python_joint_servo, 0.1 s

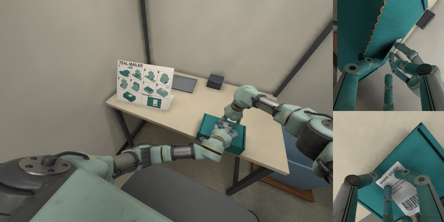R joints 81 10 -102 52 109 -79 -128, 656 -86 96, 15 3 -99, -96 -23 -15, 31, tips 0 -23 147, 20 11 147, -22 11 147. L joints 33 5 -62 99 6 -79 -36, 568 -88 120, 85 -26 -45, 44 83 34, 34, tips 0 24 147, 23 -13 146, -21 -12 146. Torso joints 421. Base. Camera 96 34 677, 62 29 -73, 42 -91 0
right.servo_j([1.420, 0.176, -1.777, 0.900, 1.904, -1.373, -2.228])
right.gripper.move(0.031)
right.move_thumb(0.000, -0.023, 0.147)
right.move_index(0.020, 0.011, 0.147)
right.move_middle(-0.022, 0.011, 0.147)
left.servo_j([0.574, 0.088, -1.090, 1.722, 0.108, -1.386, -0.624])
left.gripper.move(0.034)
left.move_thumb(0.000, 0.024, 0.147)
left.move_index(0.023, -0.013, 0.146)
left.move_middle(-0.021, -0.012, 0.146)
torso.move(0.421)
base.move(0.000, 0.000, 0.000)

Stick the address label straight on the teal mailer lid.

right.servo_j([1.406, 0.174, -1.777, 0.885, 1.895, -1.359, -2.244])
right.gripper.move(0.032)
right.move_thumb(0.000, -0.023, 0.146)
right.move_index(0.022, 0.011, 0.148)
right.move_middle(-0.020, 0.012, 0.147)
left.servo_j([0.576, 0.087, -1.088, 1.720, 0.110, -1.386, -0.625])
left.gripper.move(0.035)
left.move_index(0.024, -0.015, 0.147)
left.move_middle(-0.020, -0.012, 0.146)
